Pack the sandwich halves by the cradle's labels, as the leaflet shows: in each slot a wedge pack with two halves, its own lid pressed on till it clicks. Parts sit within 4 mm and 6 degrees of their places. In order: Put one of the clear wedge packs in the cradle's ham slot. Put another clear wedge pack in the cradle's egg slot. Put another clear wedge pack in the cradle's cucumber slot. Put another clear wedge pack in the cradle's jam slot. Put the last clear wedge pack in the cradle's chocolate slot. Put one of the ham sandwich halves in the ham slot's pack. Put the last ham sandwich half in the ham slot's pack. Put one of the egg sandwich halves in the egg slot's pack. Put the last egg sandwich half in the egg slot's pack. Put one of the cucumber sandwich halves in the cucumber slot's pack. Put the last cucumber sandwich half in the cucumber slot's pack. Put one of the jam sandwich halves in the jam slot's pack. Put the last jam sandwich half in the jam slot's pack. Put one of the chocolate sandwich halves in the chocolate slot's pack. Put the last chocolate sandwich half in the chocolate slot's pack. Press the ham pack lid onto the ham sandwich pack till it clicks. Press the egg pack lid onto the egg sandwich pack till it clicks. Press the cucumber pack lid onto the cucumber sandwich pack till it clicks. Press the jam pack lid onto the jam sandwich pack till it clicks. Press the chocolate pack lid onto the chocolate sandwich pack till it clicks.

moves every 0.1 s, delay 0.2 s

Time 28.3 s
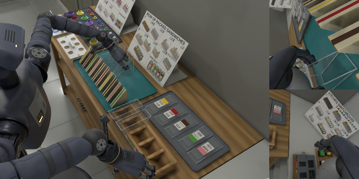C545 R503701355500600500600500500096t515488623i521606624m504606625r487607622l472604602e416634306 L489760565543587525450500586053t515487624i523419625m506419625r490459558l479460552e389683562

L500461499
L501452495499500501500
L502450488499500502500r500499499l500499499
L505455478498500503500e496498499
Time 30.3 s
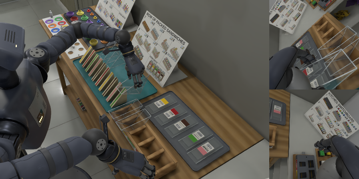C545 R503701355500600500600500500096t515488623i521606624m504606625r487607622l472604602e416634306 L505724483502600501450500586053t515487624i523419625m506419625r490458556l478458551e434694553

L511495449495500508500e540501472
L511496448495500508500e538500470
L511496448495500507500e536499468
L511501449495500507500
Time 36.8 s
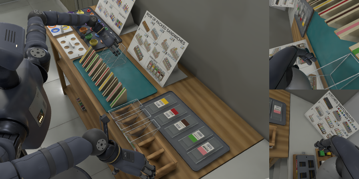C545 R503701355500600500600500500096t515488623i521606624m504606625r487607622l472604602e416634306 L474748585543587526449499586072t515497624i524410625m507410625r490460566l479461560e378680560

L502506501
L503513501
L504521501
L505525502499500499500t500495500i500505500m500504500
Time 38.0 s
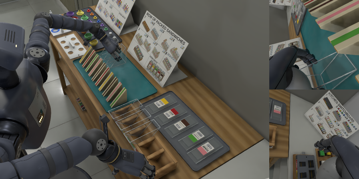C545 R503701355500600500600500500096t515488623i521606624m504606625r487607622l472604602e416634306 L476761586543587525449501586055t515489624i524419625m506418625r490460566l479461559e385684561

Lt500488499i499505500m500505499r500500497l501499498
Lt501484498i499507499m500507498
Lt501486498l501499497
Lt501485498i500509499m500508498r500500497l501500497
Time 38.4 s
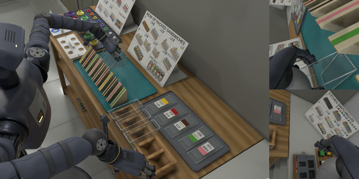C545 R503701355500600500600500500096t515488623i521606624m504606625r487607622l472604602e416634306 L476761586543587525449501586054t515487624i524419625m507419625r490460564l479461558e385684561

Lm500508499
Lr500500497l500500498
L500499500r500499497l500500498
L500492500
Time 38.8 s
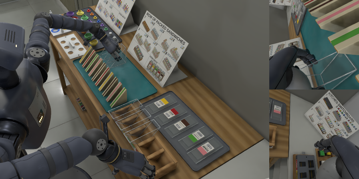C545 R503701355500600500600500500096t515488623i521606624m504606625r487607622l472604602e416634306 L476761586543587525449501586053t515487624i524419625m507419625r490460561l479460555e385684561

L500482500m499508499r500499497l500499498
L500467500
L500454499
L500447497r500499499l500499499
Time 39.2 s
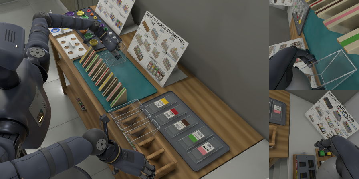C545 R503701355500600500600500500096t515488623i521606624m504606625r487607622l472604602e416634306 L477753586543587525449501586053t515487624i524419625m506419625r490459557l478460552e382682561

L501446494500500501500
L504449487499500502500
L508453478498500503500r500498499
L511462466497500504500
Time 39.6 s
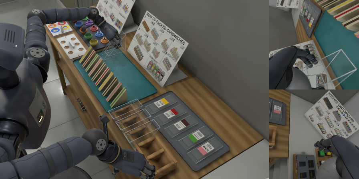C545 R503701355500600500600500500096t515488623i521606624m504606625r487607622l472604602e416634306 L477731583542587525449500586053t515487624i524419625m506419625r490459557l478459551e378679560

L513472457497500505500
L515483451496501505500
L516492449496500506500
L517498448496500506500
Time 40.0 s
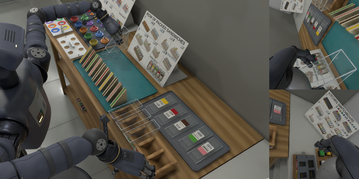C545 R503701355500600500600500500096t515488623i521606624m504606625r487607622l472604602e416634306 L482718566536591521449500586053t515487624i524419625m506419625r490457556l478459551e379677560

L517500447496500506500
L516500447496500506500
L516500447496500506500
L516500447496500506500
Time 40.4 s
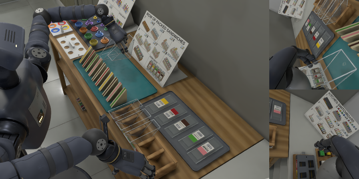C545 R503701355500600500600500500096t515488623i521606624m504606625r487607622l472604602e416634306 L489718543527595516449500586053t515487624i524419625m506419625r490457556l478459551e388679561

L516500448496500505500
L516500448495500505500
L516500448495500506500
L516500448496500506500
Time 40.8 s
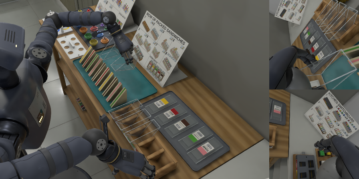C545 R503701355500600500600500500096t515488623i521606624m504606625r487607622l472604602e416634306 L495718520519598511449501586053t515487624i524419625m506419625r490457556l478459551e403686562

L516500447496500506500e546515490
L516500447496500506500e546511487
L516500447496500506500
L516501448497500506500
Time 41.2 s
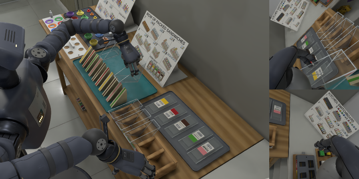C545 R503701355500600500600500500096t515488623i521606624m504606625r487607622l472604602e417634306 L502718497509599505449501586053t515487624i524419625m506419625r490457556l478459551e423693558

L516501448497500505500
L516501448496500505500
L516500447496500506500
L516500447496500506500
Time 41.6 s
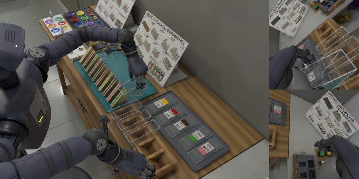C545 R503701355500600500600500500096t515488623i521606624m504606625r487607622l472604602e416634306 L508719475500600500449500586053t515487624i524419625m506419625r490457556l478459551e443697547

L516501448496500505500e536501467
L516500448496500505500e534498465
L516500448496500506500
L516501448496500506500
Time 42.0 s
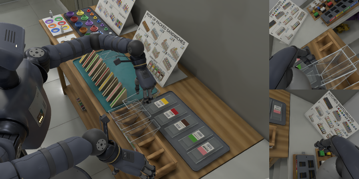C545 R503701355500600500600500500096t515488623i521606624m504606625r487607622l472604602e416634306 L515719452491599494449500586053t515487624i524419625m506419625r490457556l478459551e459698532

L516503448496500505500
L515510450496500505500
L514519454496500505500
L510531465497499503500
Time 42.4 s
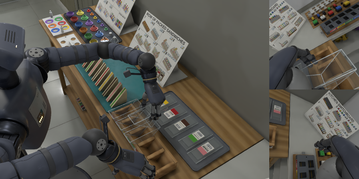C545 R503701355500600500600500500096t515488623i521606624m504606625r487607622l472604602e416634306 L521721429482598489449500586053t515487624i524419625m506419625r490457556l478459551e471699514

L507540478498499502500
L503536490e499515493
L501524497
L500511501
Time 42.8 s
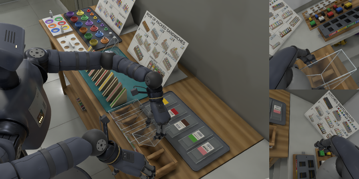C545 R503701355500600500600500500096t515488623i521606624m504606625r487607622l472604602e416634306 L524735418477596486449500586053t515487624i524419625m506419625r490457556l478459551e473706505

hold
hold
hold
hold
hold
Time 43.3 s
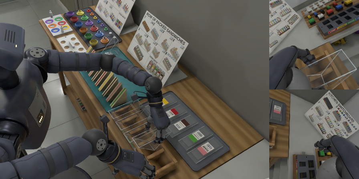C545 R503701355500600500600500500096t515488623i521606624m504606625r487607622l472604602e416634306 L524738418478597486449501586053t515487624i524419625m506419625r490457556l478459551e473707505

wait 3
L500505501501500499500
L499512500502500498500
L499519500502500499500
L499523500
L499525500
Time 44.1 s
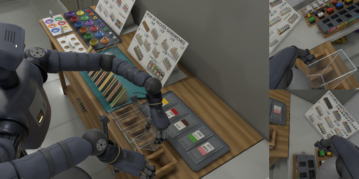C545 R503701355500600500600500500096t515488623i521606624m504606625r487607622l472604602e416634306 L524741418480597488449500586053t515487624i524419625m506419625r490457556l478459551e472709505

L500523500t501489499i499506500m500506499
L500517500t500496500i499502500m500502500
L500510500t500501500i500499500m500499500
Lt500502500i500498500m500498500
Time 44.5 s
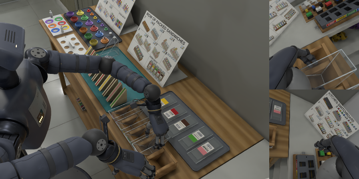C545 R503701355500600500600500500096t515488623i521606624m504606625r487607622l472604602e416634306 L524751418479597488449499586053t515488624i524419625m506419625r490457556l478459551e471713505

Lt500503500i501497500m500497500
Lt500504500i500496500m500496500
Lr500501501l500500501
Lt500502500r500502502
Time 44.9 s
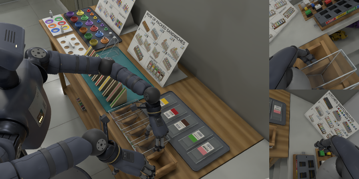C545 R503701355500600500600500500096t515488623i521606624m504606625r487607622l472604602e416634306 L524753418479597488449500586059t515491624i524416625m506416626r490457556l478459551e471714504

Lr500501502l500500501
L500499501l500500501
L499492501r500500501
L498484504500500499500t500504500i500496500m500496500r500500502l501502503
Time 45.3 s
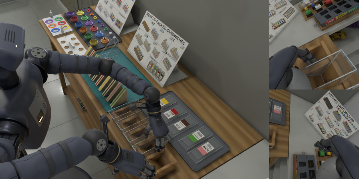C545 R503701355500600500600500500096t515488623i521606624m504606625r487607622l472604602e416634306 L524753418479597488449500586064t515493624i524414625m506414626r490458558l478459553e471714505

L494477516501500498500l501501503
L489476531502500497500r500500502l500500503e492486531
L485484544503500496500r500500502l501501504
L482494550503500495500
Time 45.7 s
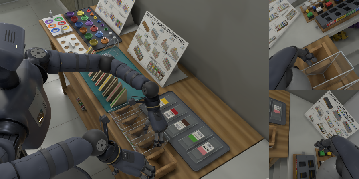C545 R503701355500600500600500500096t515488623i521606624m504606625r487607622l472604602e416634306 L522744425482598490448500586071t515496624i524410625m506410626r490458560l478460556e469710512

L481500552503501495500r500500502
L482500551503501496500r500500502l500500501
L482500551503500496500l500500501
L481500551503500495500r500500502
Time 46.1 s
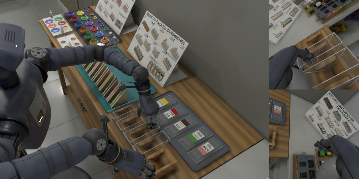C545 R503701355500600500600500500096t515488623i521606624m504606625r487607622l472604602e416634306 L513743450491599495449500586072t515497624i524410625m506410625r490459563l479461559e458709531

L481499552503500495500e462489536
L481500552504500496500e461486533
L482500551504500496500r500501501
L482500551503501495500
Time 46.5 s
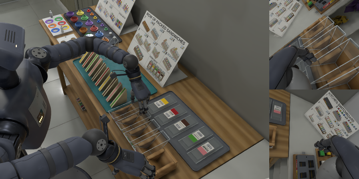C545 R503701355500600500600500500096t515488623i521606624m504606625r487607622l472604602e416634306 L507743469498600499448500586072t515497624i524410625m506410625r490459565l479461560e441705547

L482500552503501495500r500501501
L482500552503500495500
L482500551503500495500
L481500551503500496500
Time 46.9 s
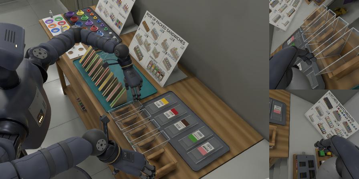C545 R503701355500600500600500500096t515488623i521606624m504606625r487607622l472604602e416634306 L499743492506600503449500586072t515497624i524410625m506410625r490460566l479461560e422698557

L481500551504500496500
L482500551504500495500
L482500551503500495500
L482500552503500495500
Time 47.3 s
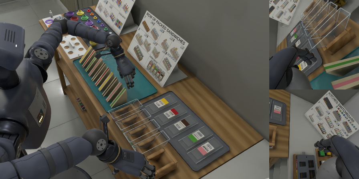C545 R503701355500600500600500500096t515488623i521606624m504606625r487607622l472604602e416634306 L492743514513599508449500586072t515497624i524410625m506410625r490460566l479461560e403688562

L482500552503500495500
L482500552503500495500e470484497
L482500552504500495500e474489496
L482500552504501495500e477489495
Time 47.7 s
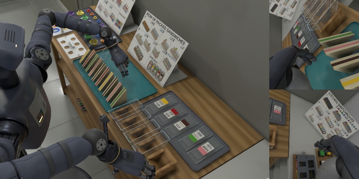C545 R503701355500600500600500500096t515488623i521606624m504606625r487607622l472604602e417634306 L484743537521597512449500586072t515497624i524410625m506410625r490460566l479461560e388678561

L481501551503501496500e480491495
L482500551503500495500e483495496
L482500552504500495500e486499497
L481501552504500495500
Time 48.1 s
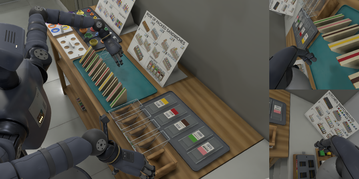C545 R503701355500600500600500500096t515488623i521606624m504606625r487607622l472604602e416634306 L477743559529594516449500586072t515497624i524410625m506410625r490460566l479461560e380675560

L482501551503500495500
L482500551503500495500
L482500552504500495500
L482501551504500495500
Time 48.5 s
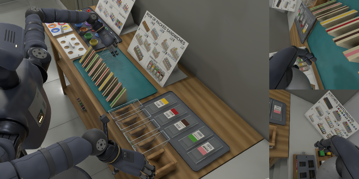C545 R503701355500600500600500500096t515488623i521606624m504606625r487607622l472604602e416634306 L470743582536591521449501586072t515497624i524410625m506410625r490460566l479461560e377676559

L484505549503500496500
L486509544503500496500
L493513529
L499515514502500499500
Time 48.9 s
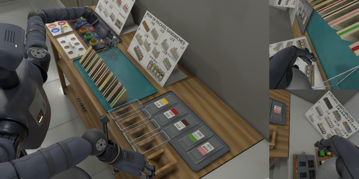C545 R503701355500600500600500500096t515488623i521606624m504606625r487607622l472604602e416634306 L462745605543587525450500586072t515497624i524410625m506410625r490460566l479461560e380681560

L501510503
L500503500
hold
hold
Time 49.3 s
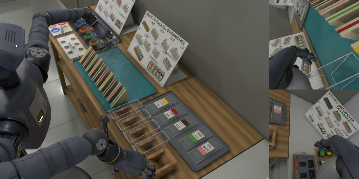C545 R503701355500600500600500500096t515488623i521606624m504606625r487607622l472604602e416634306 L463749607543586526450500586072t515497624i524410625m506410625r490460566l479461560e383682561

hold
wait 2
L500500499
hold
hold
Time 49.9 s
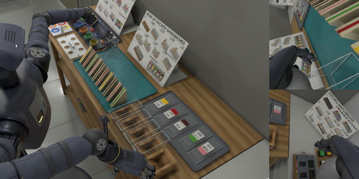C545 R503701355500600500600500500096t515488623i521606624m504606625r487607622l472604602e416634306 L463749606543586526450499586072t515497624i524410625m506410625r490460566l479461560e383682561

hold
L500507500e501505501
L501514501499500500500e504509501
L502521502e509510502
L503524502t500496500i500504500m500504500e512508503
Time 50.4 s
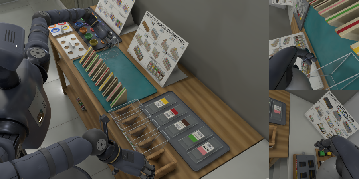C545 R503701355500600500600500500096t515488623i521606624m504606625r487607622l472604602e416634306 L463751606543586526450500586072t515497624i524410625m506410625r490460566l479461560e384684561

L503522502t500488500i500511500m500511500e513506502
L503515501t500495500i500502500m500502499e511504501
L501508500i500502500m500502500e506502500
Lt500499500i500501500m500501500e502500500
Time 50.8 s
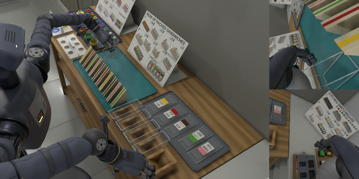C545 R503701355500600500600500500096t515488623i521606624m504606625r487607622l472604602e416634306 L464761607543587525450500586057t515489624i524417625m506417625r490460566l479461560e389687562

Lt500493500i500506500m500506500r500500499l500500499
Lt500497500i500503500m500503500r500500501l501500500
Lt500499500i500501500m500501500
Lt501494500i499503500m500503500r499500500
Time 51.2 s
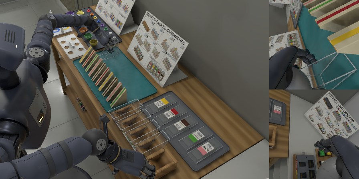C545 R503701355500600500600500500096t515488623i521606624m504606625r487607622l472604602e416634306 L464761607543587525450500586056t515489624i524418626m506418625r490460566l479461559e390687562

Lt501488499i499505500m500505499r500500497l500500498
Lt501484498i499507499m500507498r500500497
Lr500500497l501500497
Lt501485498i500508499m500508498r500500497l501500497
Lr500500497
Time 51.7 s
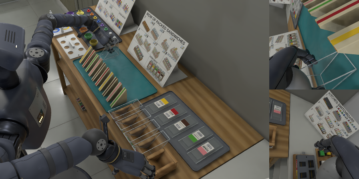C545 R503701355500600500600500500096t515488623i521606624m504606625r487607622l472604602e416634306 L464761607543587525450500586053t515487624i523419625m507419625r490460564l479461558e390687562

Lt500485498r500500497l500500498
L500499500m499508499r500500497l500500498
L500492500
L500482500r500499498l500499498
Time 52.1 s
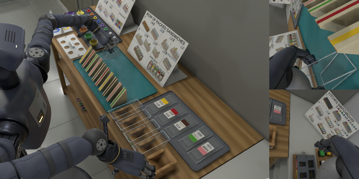C545 R503701355500600500600500500096t515488623i521606624m504606625r487607622l472604602e416634306 L464761607543587525450500586053t515487624i524419625m507419625r490460560l479461555e390687562

L500466498
L501454494499500500500
L503448489499500501500r499499499l500499499e481495497
L506448484499500502500
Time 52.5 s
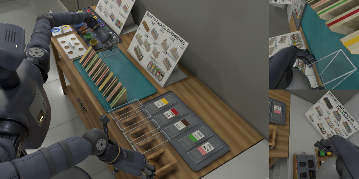C545 R503701355500600500600500500096t515488623i521606624m504606625r487607622l472604602e416634306 L464751607543587525450500586053t515487624i524419625m506419625r491459558l479460552e384685561

L510452476499500502500
L512458469498500503500r500499499l500499499
L514465462497500504500
L516472456497500504500
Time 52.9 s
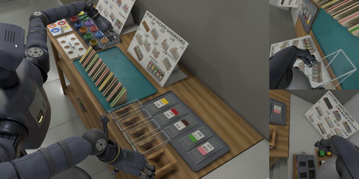C545 R503701355500600500600500500096t515488623i521606624m504606625r487607622l472604602e416634306 L467730598541588524450500586053t515487624i524419625m506419625r490459557l478459552e378682560

L517480452497500504500
L518487450497500505500
L519494448496500505500
L519498448496500505500
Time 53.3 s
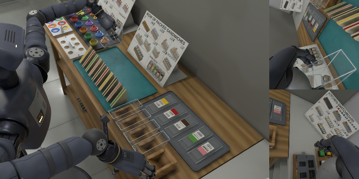C545 R503701355500600500600500500096t515488623i521606624m504606625r487607622l472604602e416634306 L473719579535592521449500586053t515487624i524419625m506419625r490458556l478458551e377680560

L519500448496500505500
L519499448497500504500
L519500448497500504500
L519500448496500504500
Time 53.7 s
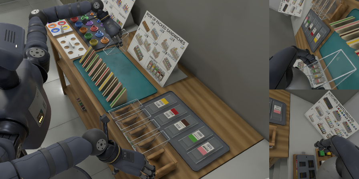C545 R503701355500600500600500500096t515488623i521606624m504606625r487607622l472604602e416634306 L481718556527595516449500586053t515487624i524419625m506419625r490458556l478458551e383680561

L519500448496501505500
L518500448497501505500
L518501448497500505500
L519500448496500505500
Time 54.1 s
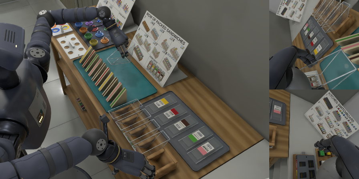C545 R503701355500600500600500500096t515488623i521606624m504606625r487607622l472604602e416634306 L489718534521597512450500586053t515487624i524419625m506419625r490458556l478458551e395683562

L519499448496500504500
L519500448497500504500e543509495
L519500448497500505500e545507491
L519500448497500505500
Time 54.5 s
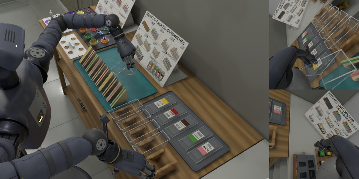C545 R503701355500600500600500500096t515488623i521606624m504606625r487607622l472604602e416634306 L497718511513599507449501586053t515487624i524419625m506419625r490458556l478458551e413688561

L518501448497500504500
L518501448497500504500
L519500449497500505500
L519500448497500505500
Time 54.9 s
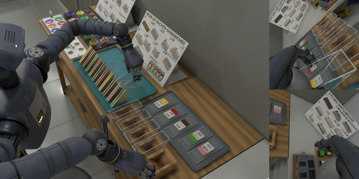C545 R503701355500600500600500500096t515488623i521606624m504606625r487607622l472604602e416634306 L504719488506600503449500586053t515487624i524419625m506419625r490458556l478458551e433692554

L519500448497500504500e541501472
L518500448497500504500e539500469
L518500449497500504500e537498467
L518501448496500504500
